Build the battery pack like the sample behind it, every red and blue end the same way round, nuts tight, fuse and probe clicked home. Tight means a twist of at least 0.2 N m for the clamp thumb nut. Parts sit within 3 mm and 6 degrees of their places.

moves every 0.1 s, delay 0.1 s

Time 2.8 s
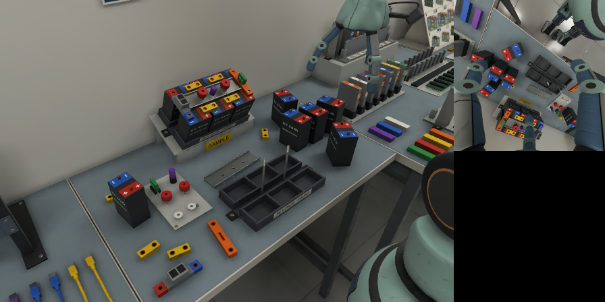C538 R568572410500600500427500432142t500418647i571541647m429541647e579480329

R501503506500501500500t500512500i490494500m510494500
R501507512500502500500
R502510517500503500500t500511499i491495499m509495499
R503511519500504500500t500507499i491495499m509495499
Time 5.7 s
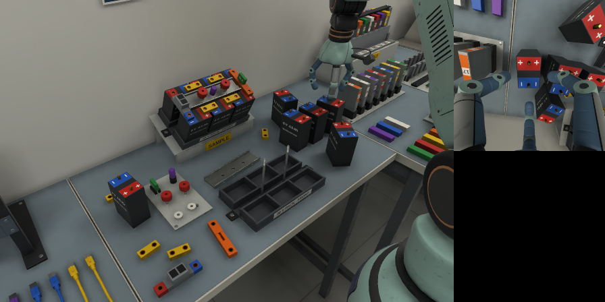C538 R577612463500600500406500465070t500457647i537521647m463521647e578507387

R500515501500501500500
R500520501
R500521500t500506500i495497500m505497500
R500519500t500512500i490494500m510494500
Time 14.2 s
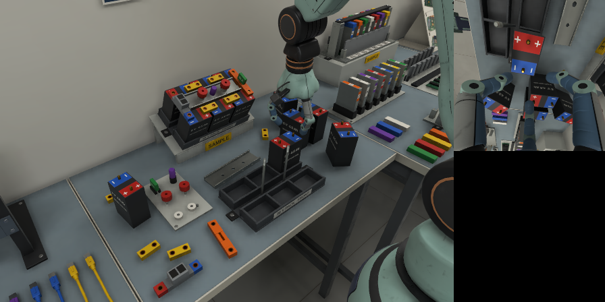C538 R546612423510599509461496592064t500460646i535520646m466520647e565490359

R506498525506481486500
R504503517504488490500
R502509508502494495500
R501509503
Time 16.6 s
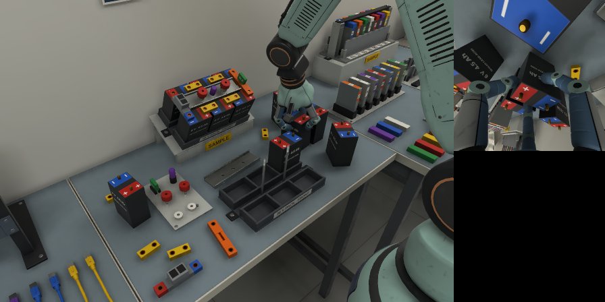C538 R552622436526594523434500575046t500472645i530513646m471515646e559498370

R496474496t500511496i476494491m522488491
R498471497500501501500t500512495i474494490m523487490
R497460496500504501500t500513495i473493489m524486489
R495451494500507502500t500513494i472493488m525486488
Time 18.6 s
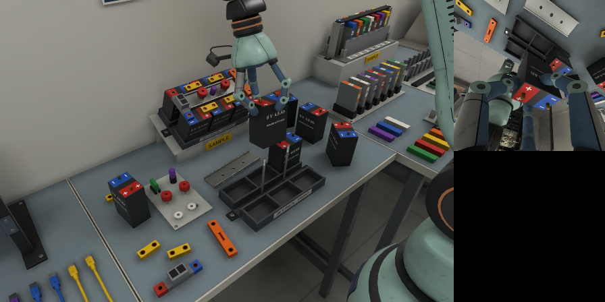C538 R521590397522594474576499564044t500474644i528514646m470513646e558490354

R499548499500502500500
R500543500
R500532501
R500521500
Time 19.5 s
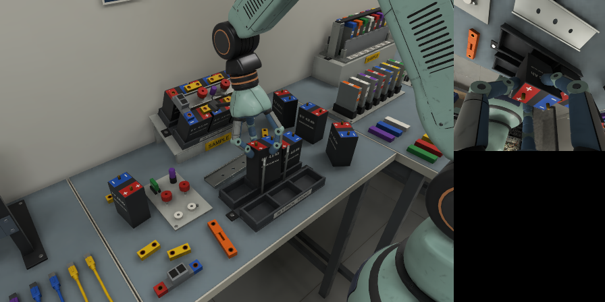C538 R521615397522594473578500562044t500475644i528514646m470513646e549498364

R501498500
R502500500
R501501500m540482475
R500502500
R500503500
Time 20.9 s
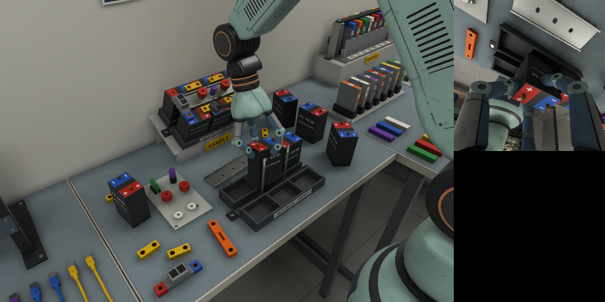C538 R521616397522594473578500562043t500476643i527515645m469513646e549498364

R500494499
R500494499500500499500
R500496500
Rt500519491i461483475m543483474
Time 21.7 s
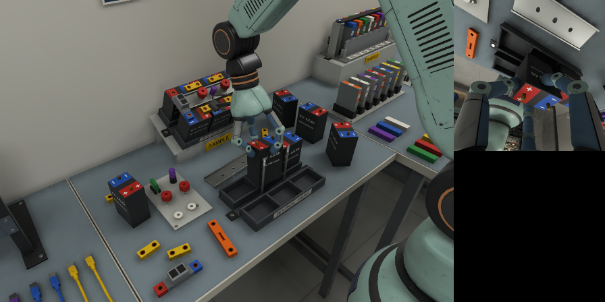C538 R521615397522594473578499562043t500475643i528515645m470514646e550498364

R499501499
R500503499498500500500
R500504499
R500504499499500499500
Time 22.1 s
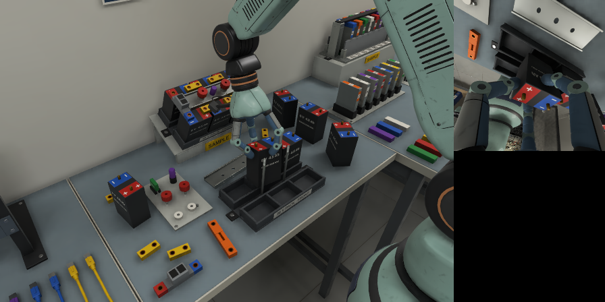C538 R521616397522593471579501561044t500475643i527515645m470514646e549499365

R501506499
R500498499
Rt500518492i461483475m544484473
R500498499500500500500
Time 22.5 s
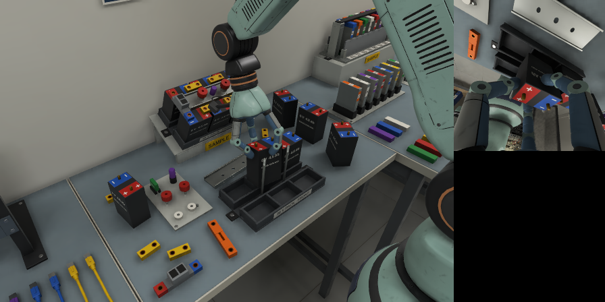C538 R521616397522593470579501561044t500475643i528515645m470514646e549500365

hold
hold
hold
R501496499499500499500
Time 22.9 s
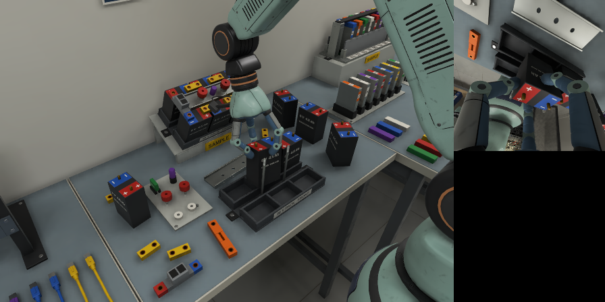C538 R521616397522593471579501561044t500475644i528514646m471515646e549499365

R501494499
hold
hold
hold
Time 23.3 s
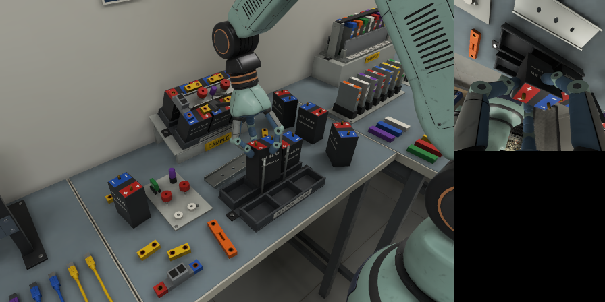C538 R521615397522593471579501561044t500475644i529514646m471515646e549499365

Rt500517492i459485474m542483473
hold
R502499498500500499500
R502500498501501498500
R502501498
R502503498500500498500
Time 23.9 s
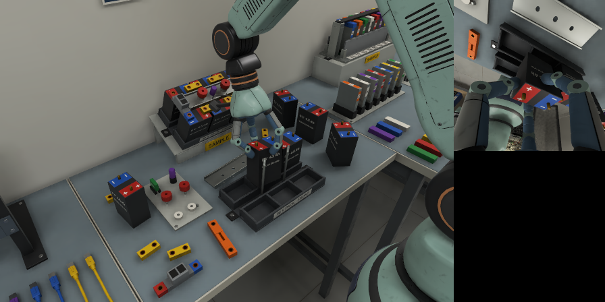C538 R521615396522593472580499560044t500475644i529514645m471514646e549499365

R501504499
R501505499i458485473m543482472
R500498500500500500500
R500498499499500499500t500518492i458484472m544482471
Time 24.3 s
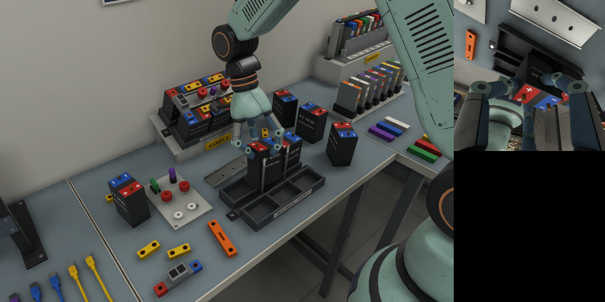C538 R521616397523593473580498560043t500475643i528514645m470514646e549499365

R501498499499500499500
hold
hold
R500499499
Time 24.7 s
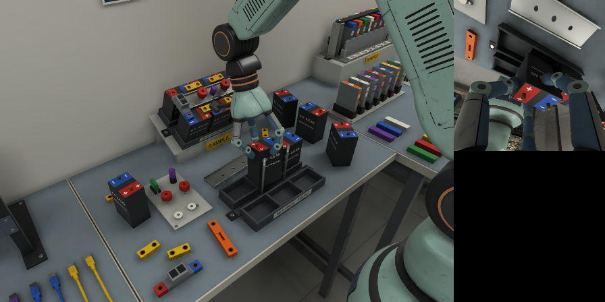C538 R521616397523594473580498560044t500475644i528514645m471514646e549499364

hold
R501497498
R501495498t500517493
R501494498
Ri458485473
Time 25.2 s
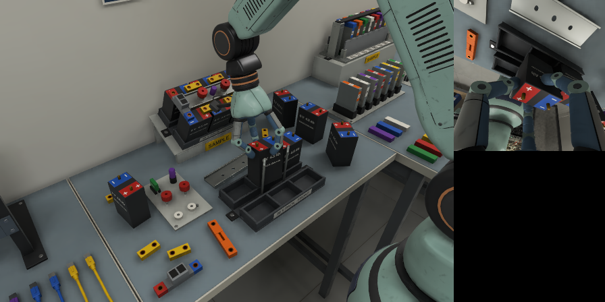C538 R521615397523594473580498560044t500475644i528514645m471514646e549498364

Ri459486474m542484473
Rt500516493i460486475m541485475
Rt500515493i460487476m540485476
R500497499501498500500t500514494i461487477
R500496499505496502500m541485475
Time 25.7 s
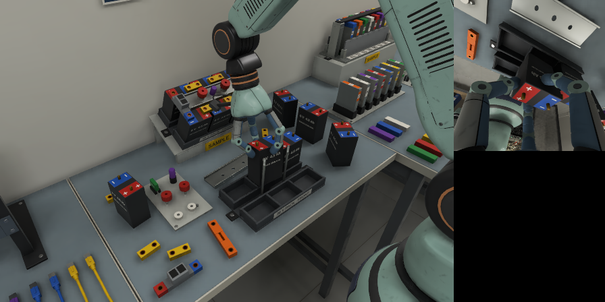C538 R521615396523594473580498560044t500475644i528515645m470514646e550498364

R500495499508495504500i460487475m542484474
R500496500509494504500
R499498501507495503500
Ri460487476m541485476
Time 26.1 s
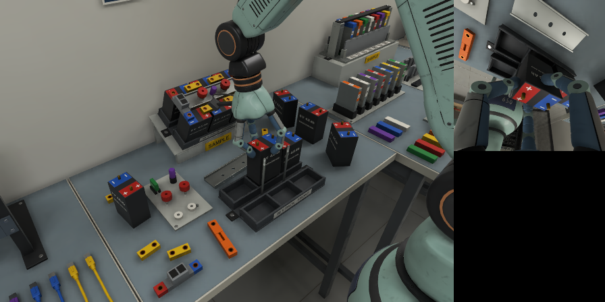C538 R521614396519597486575495566044t500475644i528514645m470514646e552494359

hold
hold
R501498500t500513495
R501499500502500500500
R501500501
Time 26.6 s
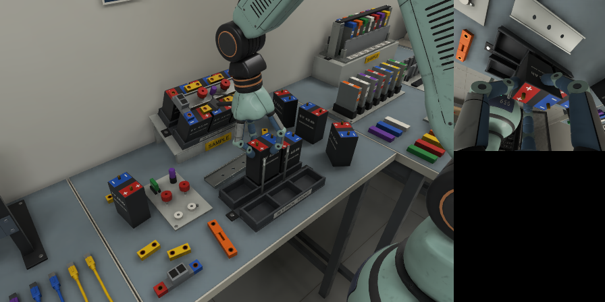C538 R521615397519597487574494567044t500475644i528514645m470514646e553494358

R501501501i461488477m539486478
R501502501t500513495
R500503500t500512495m539487478
R500503500
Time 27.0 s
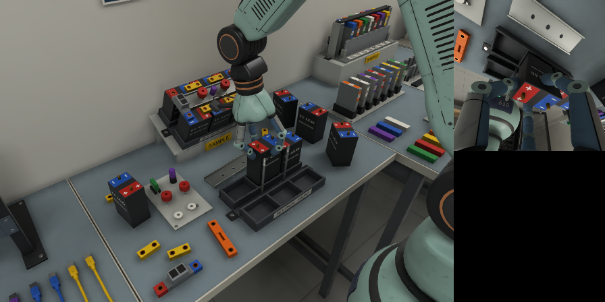C538 R522616397518598489574494567044t500474644i528514645m470514646e552494358

R500503500501501500500
R500504499
R500503499m539486477
R500503500
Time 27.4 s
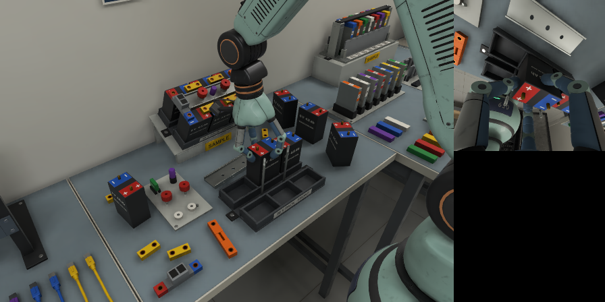C538 R521618397518598489575493566044t500474644i528514645m470514646e552495359

R500503500
R500503500
R500503500
R501503500
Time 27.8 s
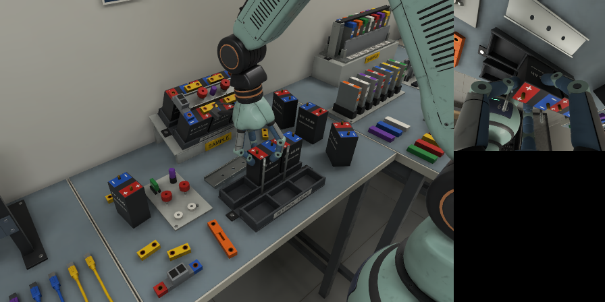C538 R521621397518598489575493566044t500474644i528514645m470514646e551496360

R501503500
R500503500
Rm539487478
hold
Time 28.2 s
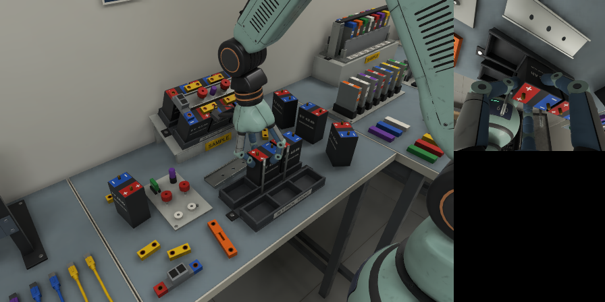C538 R522622397518598490575493566044t500475644i528514645m470514645e550496361

hold
R500498500
hold
Rm540486477
hold
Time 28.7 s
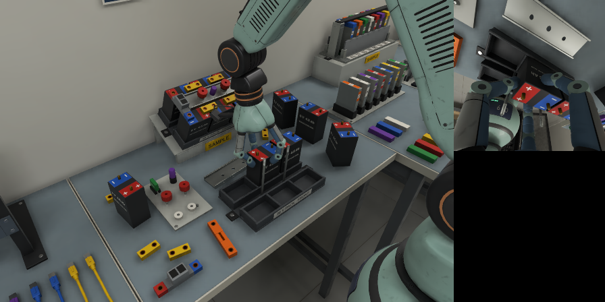C538 R522622397518598489575493566044t500475644i528514645m470514645e550496361

R500498500i460488476
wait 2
Rm539487478
R500500500t500511496i463486478m535485480
Rt500505498i483494493m518494494
Rt500499500i501500500m500500501
Rt500498500i502501500m498501500
Rt500496500i503502500m497502500
Rt500497500
hold
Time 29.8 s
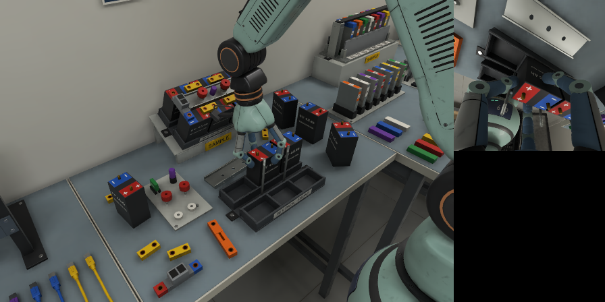C538 R522622397518598490575493566051t500471645i531516645m467515646e550496361

Rt500497500i500501500m501501500
Rt500495501i501502500m501502500
R500499500t500494502i501502501
R500498499
R500490499
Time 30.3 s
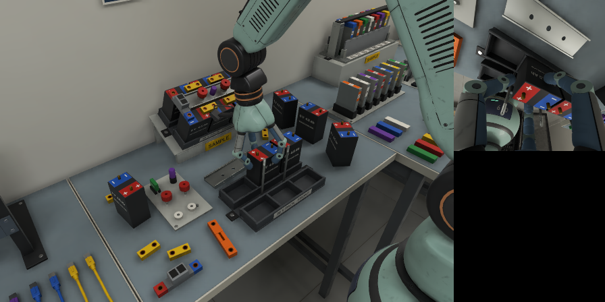C538 R522622397518598490575493566057t500465646i532518646m467517646e550496361

R500479500m500501500
R502470502t500499500
R505466505500501500500t500497500i502501500m498502501
R512473514501504501500t500494500i505503500m495503501
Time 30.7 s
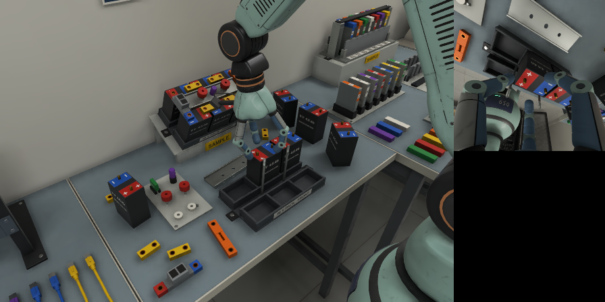C538 R522612397518598490575493566059t500463646i533518646m468518646e553493357

R521486525503508502500
R529497534503511502500m497502500
R534502540504512503500
R537503543505513503500
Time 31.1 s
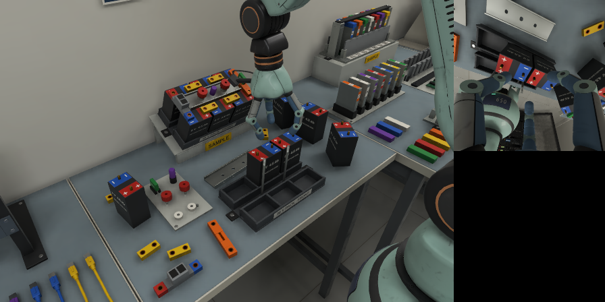C538 R532607409514599491583493555069t500458646i537521646m463521647e560490356

R537503542504513503500
R536503542504513504500
R537504543504513504500
R537503543504513503500
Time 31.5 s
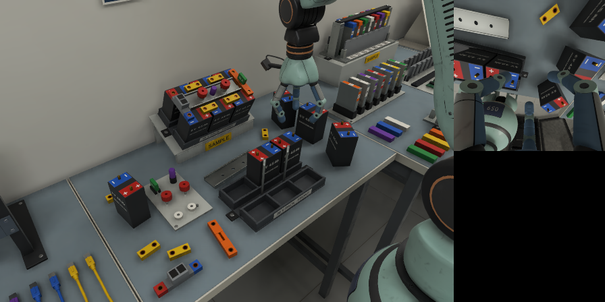C538 R549608427507600495593496537070t500458646i537521646m463521647e566492364

R536503542504513503500
R531503537504512503500
R525503529503509503500
R516505518502506502500
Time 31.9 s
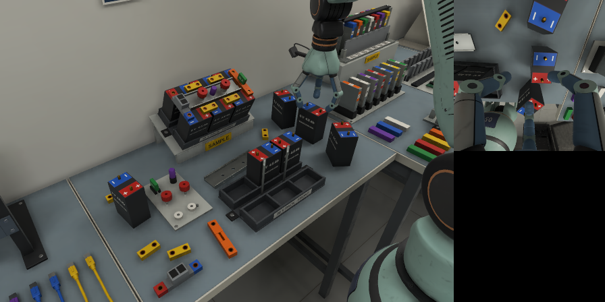C538 R563610443501600499598499520070t500458646i537521646m463521647e571496372

R508508509
R502508503
hold
hold
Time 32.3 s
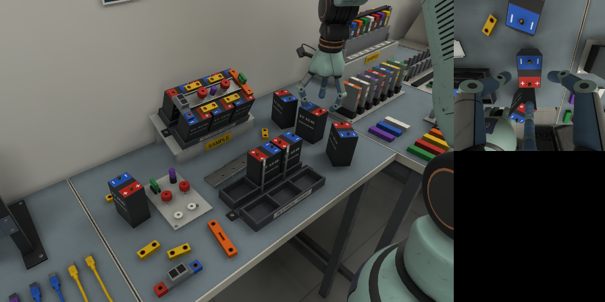C538 R567612447500600500599500516070t500458646i537521646m463521647e573498376

hold
R500507501
R500515502
R500520502
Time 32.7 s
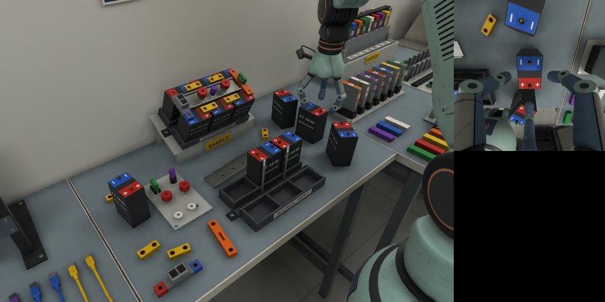C538 R567614447500600500599500516070t500458646i537521646m463521647e573499377

R500520501t500506500i495498500m505497500
R500518500t500512500i490495500m511494500
R500514499t500512500i490494500m511494500
R500507500t500503499i495497499m505497499
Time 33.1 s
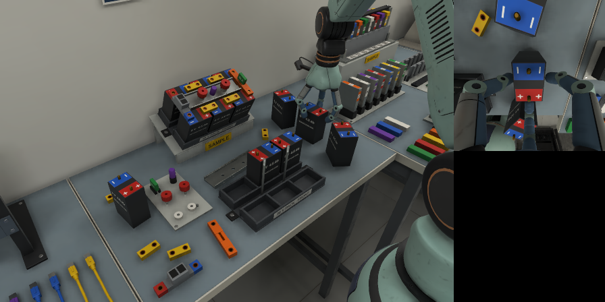C538 R567622447500600500599500516056t500465647i532518646m469518647e573502381

Rt500515495i482490493m518490492
R501501500499500499500t500529487i466480480m532481480
Rt500537480i458475469m538478470
R500500500500500500500t500536480i460474470m536479472
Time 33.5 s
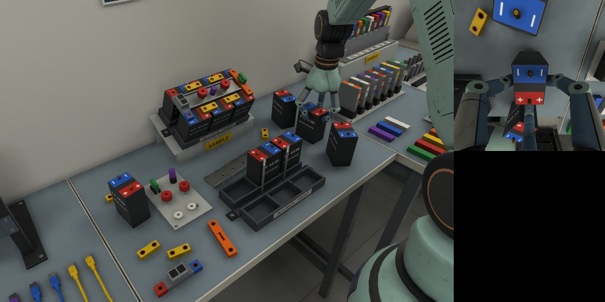C538 R567623447501600500599499516044t500468646i527518645m477513644e572503382

Rt500535481i461473471m536480473
Ri462472471
R500498501
R500489501i462471471
R500477500
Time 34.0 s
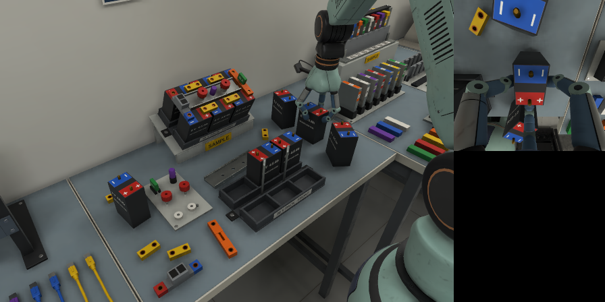C538 R567624447501600500599500516043t500469645i526519645m478513644e572503382

R499463498500499500500
R498452495500497500500
R494455485500490500500
R490462474500481500500i461471470
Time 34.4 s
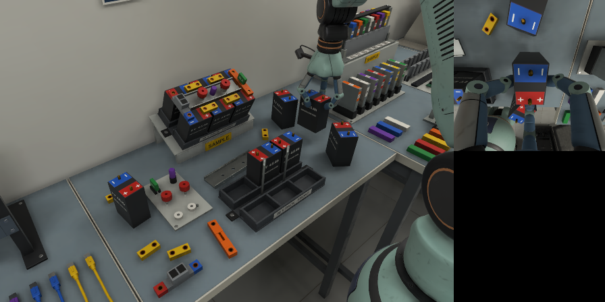C538 R566610446501600499598499518043t500469645i527518645m478513644e573498375

R485470463500474500500
R482474457500469501500
R481475453500467501500
R482475453500467500500
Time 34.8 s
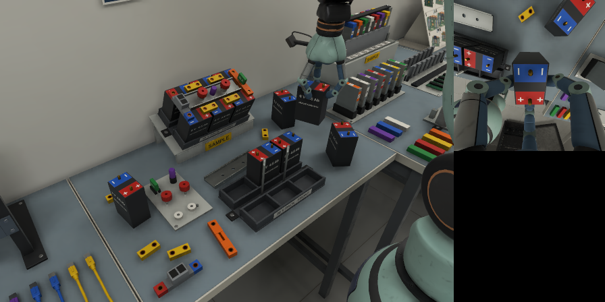C538 R560597432501600500585499552043t500469645i527518645m479513644e573488359

R481475453500466500500i462470470
R481475454499467500500
R481475454499467500500
R482475454499466501500
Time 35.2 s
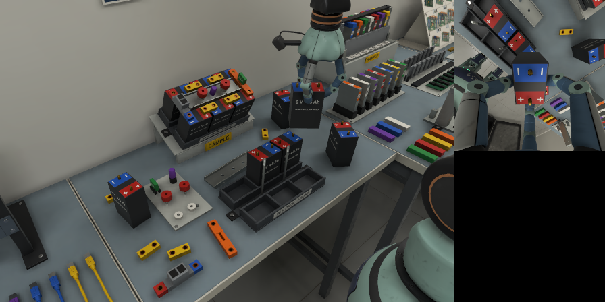C538 R551587413501600501551499586043t500469645i528517645m479513644e575482340

R481478452499466501500
R481486454499468501500i461470469m533480475
R484509463499473500500
R489532475499480500500
